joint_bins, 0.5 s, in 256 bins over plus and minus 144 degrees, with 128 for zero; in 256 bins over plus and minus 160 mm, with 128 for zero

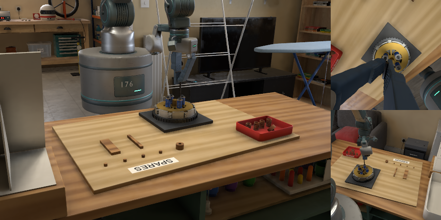R joints -2 31 114 3 36 -113, 522 27 167, -1 3 -100, -92 -38 0, 4. Torso joints 249. Base. Camera 1462 -563 431, -82 47 -32, 49 87 1

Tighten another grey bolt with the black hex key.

128 128 127 127 129 111 0 128 128 128 128
